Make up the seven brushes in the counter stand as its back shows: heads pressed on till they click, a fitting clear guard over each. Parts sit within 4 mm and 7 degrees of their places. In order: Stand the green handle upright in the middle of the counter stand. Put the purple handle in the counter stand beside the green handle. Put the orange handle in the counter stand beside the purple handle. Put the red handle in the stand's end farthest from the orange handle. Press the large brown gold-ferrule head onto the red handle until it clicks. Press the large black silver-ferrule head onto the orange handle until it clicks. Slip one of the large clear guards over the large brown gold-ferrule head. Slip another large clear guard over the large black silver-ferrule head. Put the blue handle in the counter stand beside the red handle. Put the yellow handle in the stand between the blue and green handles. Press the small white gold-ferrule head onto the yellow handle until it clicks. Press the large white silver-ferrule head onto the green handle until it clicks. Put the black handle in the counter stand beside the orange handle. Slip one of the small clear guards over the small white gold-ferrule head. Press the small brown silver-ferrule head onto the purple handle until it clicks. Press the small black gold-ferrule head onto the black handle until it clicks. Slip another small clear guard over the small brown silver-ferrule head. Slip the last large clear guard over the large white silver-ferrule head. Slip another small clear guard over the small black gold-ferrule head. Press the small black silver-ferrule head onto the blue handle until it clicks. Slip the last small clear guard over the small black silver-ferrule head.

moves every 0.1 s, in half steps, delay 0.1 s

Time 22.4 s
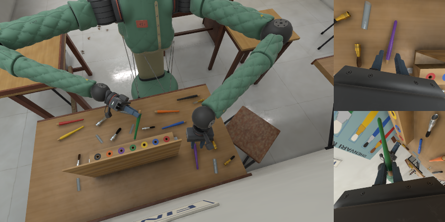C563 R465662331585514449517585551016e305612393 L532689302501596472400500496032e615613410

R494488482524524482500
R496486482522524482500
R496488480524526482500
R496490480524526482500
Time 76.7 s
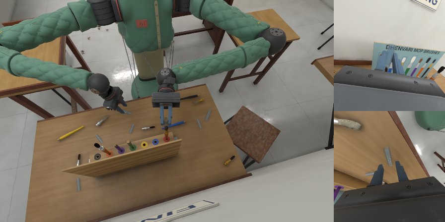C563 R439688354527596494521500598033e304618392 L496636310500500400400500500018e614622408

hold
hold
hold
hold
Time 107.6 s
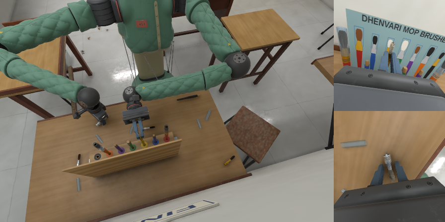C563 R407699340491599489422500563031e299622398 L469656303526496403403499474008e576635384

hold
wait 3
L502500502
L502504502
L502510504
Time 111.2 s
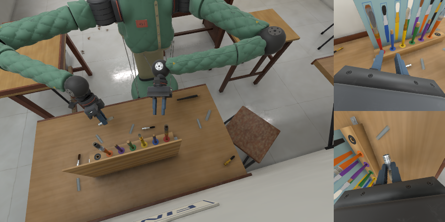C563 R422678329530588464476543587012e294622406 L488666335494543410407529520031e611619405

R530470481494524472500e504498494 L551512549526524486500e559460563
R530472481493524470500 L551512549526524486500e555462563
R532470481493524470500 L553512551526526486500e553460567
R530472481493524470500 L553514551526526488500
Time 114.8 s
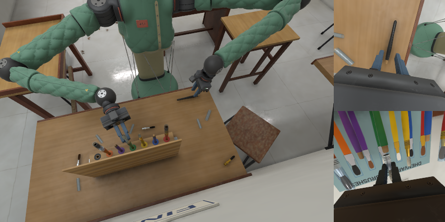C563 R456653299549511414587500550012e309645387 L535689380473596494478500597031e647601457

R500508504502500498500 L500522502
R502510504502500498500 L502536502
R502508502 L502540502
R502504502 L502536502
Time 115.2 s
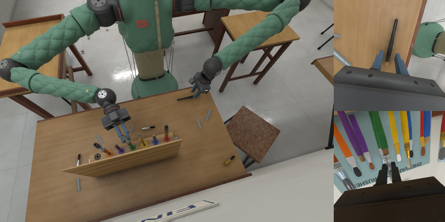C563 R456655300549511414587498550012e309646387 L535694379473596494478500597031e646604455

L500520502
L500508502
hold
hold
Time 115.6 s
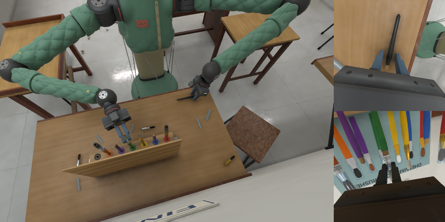C563 R456656300549511414587498550012e310646387 L535699379473596494478500597031e646606454

L500498502500500500469
hold
hold
hold
hold
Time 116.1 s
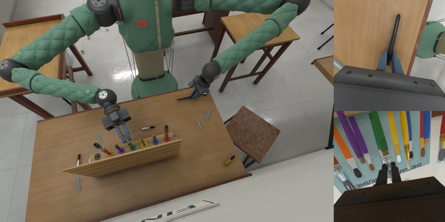C563 R456656300549511414587498550012e310647387 L535699379473596494478500597014e646606454

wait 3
R500500502
R500504502
R500510502
R500516502
R500520502
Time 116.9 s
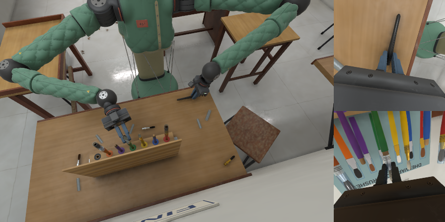C563 R456656300550511414587498550012e310647387 L535699379473596494478500597014e646606454

R500522502
R500524502
hold
hold
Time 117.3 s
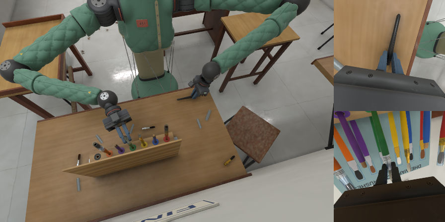C563 R456658300550509414587498550012e310649388 L535699380473596494478500597014e646606454

hold
R498508502
R498500502504500502518
R500498502
hold
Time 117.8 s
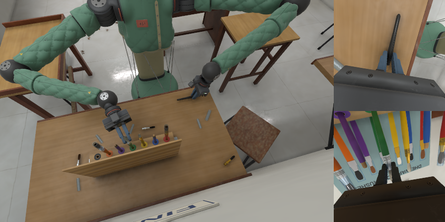C563 R456659300550510414587498550021e310649388 L535699379473596494478500597014e646606454

R500494504
hold
R498496506 L500496504
R496496508 L498492500498500500500
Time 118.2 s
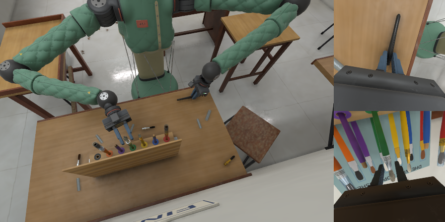C563 R456658300550511414587498550030e310648388 L535699379473596494478500597014e646606454

R488498518502500500500 L490480494496504496500e488482480
R476498528506500502500 L480468486492508492500
R459496529516502504500e470470527 L462460475486514486500
R444494523524502508496e465452533 L445458465480520482500
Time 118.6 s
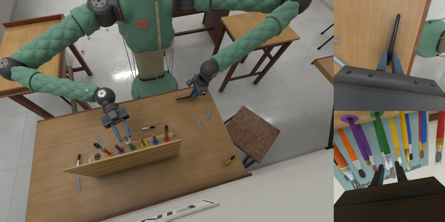C563 R453659304549514414587497549030e307647390 L532695377477597491482505598014e644603451

R436496511530502509500 L433460459478522480500
R434498503534502511500 L429462457478522480500
R434496495536502511500 L427462455478522478500e422452411
R434496489536504511500 L423464455478524478500e412448411
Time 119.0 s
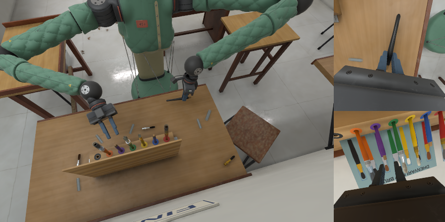C563 R439658305546537419588492547026e299637399 L518687368488597478499522598014e633593436

R434496483538506511500 L419462455480524478500e405450414
R434496481536504511500 L419464455480522478500e405456422
R432494477536504511500 L417464453480522476500e395456424
R432494475536506513500 L415464453480522476500e389460428
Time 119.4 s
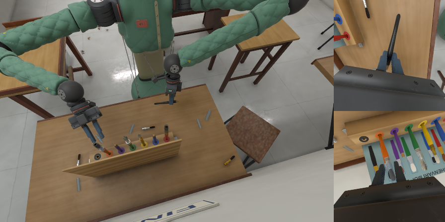C563 R424658301540560431590488541026e295630404 L500679358500594465521534592014e613581419

R435494471536508513500 L413466453480522476500e385462432
R437494469534508513500 L413466453480522476500e385464440
R433492465534508513500 L409468452480522474500e375468442
R433492465534508515500 L409470450482520474500e373472450
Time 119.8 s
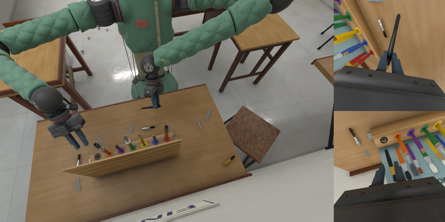C563 R409658294530580448594487533026e295626403 L481673347509587451542541581014e589571405

R437492465534508515500 L411468448482520474500e373476456
R439492465534508515500 L411470448482522474500e375480462
R441490465534508515500 L413472447480522474500e375486468
R443492467534508517500 L415474445482520472500e375492472
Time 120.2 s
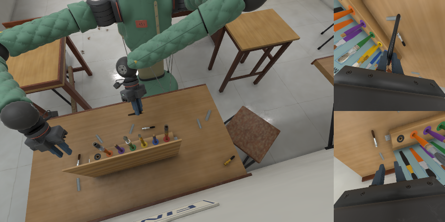C563 R395657286519593468596489525026e300623397 L461667335517577438562540567014e563564397

R445490467532510517500 L415476443482518472500e374498476
R447490469530510517500 L415478441482518472500e376500480
R454490473528508518500 L419480441481520470500e380506484
R466488479522506514500 L423482439481520470500e384512488
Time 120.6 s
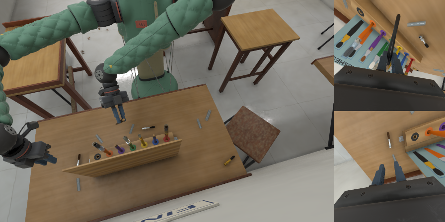C563 R383656278506599491599496517026e308620388 L443663322523564427578533553014e538561393

R480492488512504510500 L429486439483518470500e406540478
R492496498504502506500 L431486437483518470500e439580459
R500496500 L437490433481516470500e449594455
L445496431482516472500e453598459
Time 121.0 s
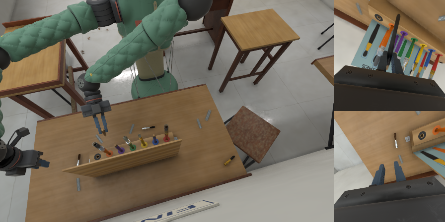C563 R379655276500600500599500514026e313617383 L427660308525549417590519539014e519567390

R502496502500500500500 L449498433483516470500e459602461
L457500435484514472500e463602465
R502494504 L471502444488510480500e473592470
L485506460492506486500e486582476
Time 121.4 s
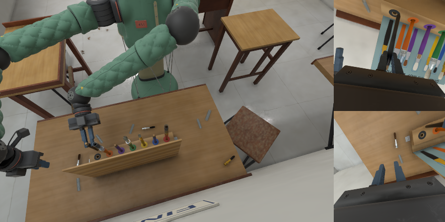C563 R379655275500600500599500514026e313617382 L416661294525534409596504528014e511584383

L496504478494504492500e498566482
L502502492e502552486
hold
hold
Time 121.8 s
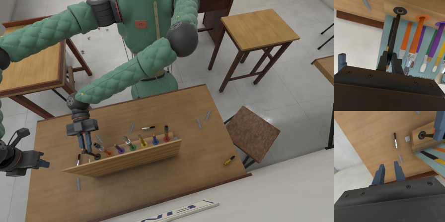C563 R379655276500600500599500514026e313617383 L415662289524530408597500526014e512595379

hold
hold
hold
hold
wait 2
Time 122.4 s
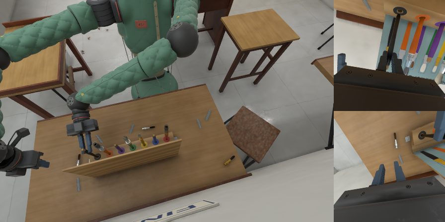C563 R379655276500600500599500514026e313617383 L415662289524530408597500526014e512595379

L502494504
hold
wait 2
L502500502
L504508502
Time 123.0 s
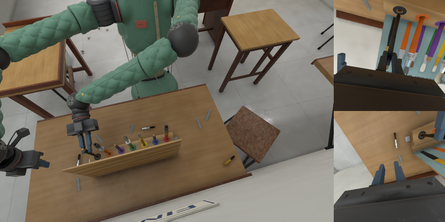C563 R379655276500600500599500514026e313617383 L415662289524530408597500526014e512595379

L504522502
L502534502
L500540504e494560488
L502538504e502572486
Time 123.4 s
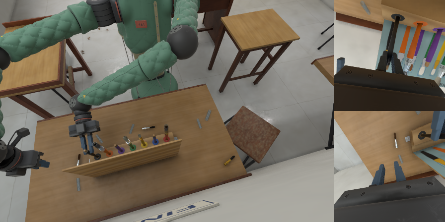C563 R379655276500600500599500514026e313617383 L415667289524530408597500525014e512598378

L502526502500500502500e500564488
L502512502
hold
hold
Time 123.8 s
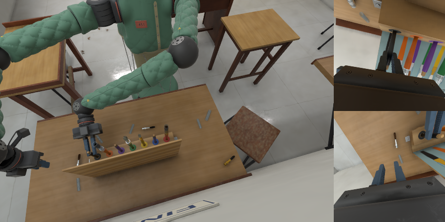C563 R379655275500600500599500514026e313617383 L415673289524530408597501526014e514607376

hold
hold
L502498502502500500518
hold
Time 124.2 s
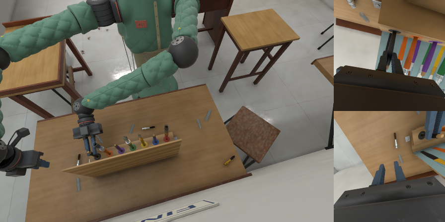C563 R379655276500600500599500514026e313617383 L415673289524530408597500526014e514607376

L502498502500500500500
hold
L500496504
R502498506 L500496506
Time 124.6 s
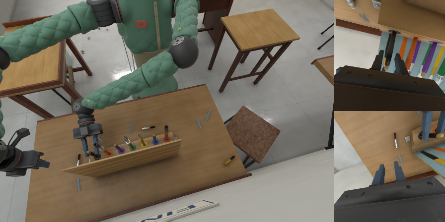C563 R379655276500600500599500514026e313617383 L415673289524530408597500526032e514607376

R506506508 L500496510
R514526518 L502496526
R525548530 L511496542502500500500
R529570536 L535500553506500502500
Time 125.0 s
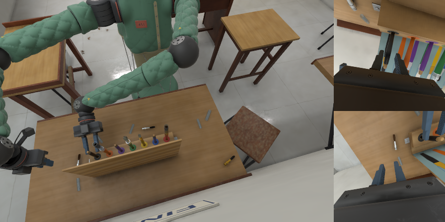C563 R381660278500600500599500514026e312619383 L415673292524531408597500525032e514607376

R531586535e496530502 L563502559514500504497
R529596532e500530498 L587504559522500506500e590492500
R522590524e502532496 L597506554528500508500e604496504
R514576518e504530494 L603506548532500507500e610502508
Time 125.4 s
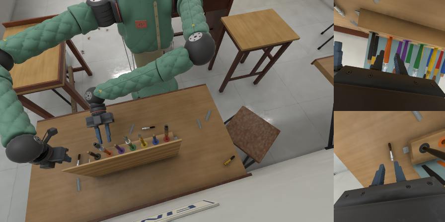C563 R387679284500600500599500514026e310624385 L429674304523542412597500525029e529603377

R506556512 L607508546534500507500e614504514
R502528506 L609504542532498507500
R502508504 L607504538530498507500
L609504534530500507500
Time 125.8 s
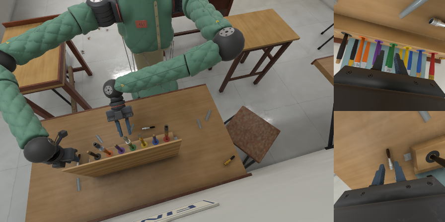C563 R388689286500600500599500514026e309628386 L451676313520562424597500525029e555601380

L611504532530500507500
L609506532528500508500e605508540
L611504530528500508500
L611504528530500507500
